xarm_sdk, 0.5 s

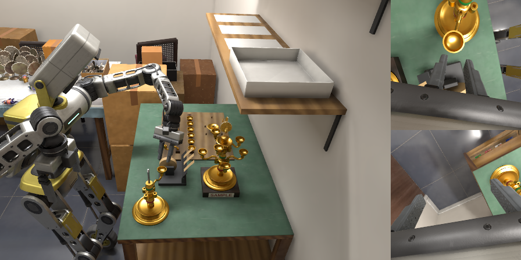R 280 -320 348, 0 0 -100, 0 100 0, 110. L 463 32 183, -8 -41 -91, -98 20 0, 28. Base. Camera 735 -818 966, -14 80 -58, 98 21 5
right.set_servo_cartesian([279.9, -319.9, 347.6, 179.9, 0.0, -180.0])
right.set_gripper_position(850)
left.set_servo_cartesian([462.6, 32.4, 183.4, 179.8, -24.5, -101.3])
left.set_gripper_position(220)
base.move(0.0, 0.0, 0.0)

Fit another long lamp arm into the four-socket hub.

right.set_servo_cartesian([279.7, -319.3, 347.9, 180.0, 0.0, -180.0])
left.set_servo_cartesian([438.1, 166.4, 177.8, 179.5, -22.5, -68.6])
